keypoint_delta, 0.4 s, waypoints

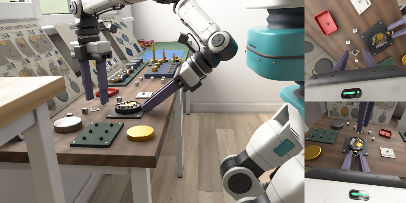R -26 252 749, -78 62 13, 16 0 99, 24. L -181 234 797, 1 100 0, 78 -1 -63, 56. Base. Camera 272, -2 31 95, 100 6 0

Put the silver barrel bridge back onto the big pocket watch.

R500500500501500510498500490 L498527500497500500498499501 B500500500
